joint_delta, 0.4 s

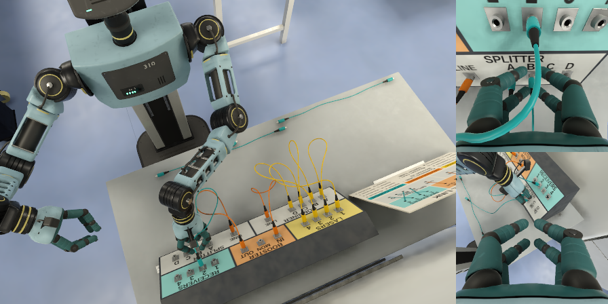R joints 53 49 -13 99 91 -97 65, 523 -246 298, 36 62 -70, 87 -50 0, 8, tips 19 -13 129, 19 11 129, -19 11 129, -19 -11 129. L joints 63 -2 -53 68 29 -91 139, 612 -30 101, 44 -4 -90, -3 -100 3, 14, tips 19 15 131, 19 -15 131, -19 -10 129, -19 11 130. Torso joints 638. Base. Camera 767 44 1075, -37 12 -92, 38 93 -3

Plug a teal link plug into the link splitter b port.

R499501501501501500500492t500502500i500497499m500497500r500503500 L500501501508500494503506t500502500i500498500m500498500r500502500 B500500500
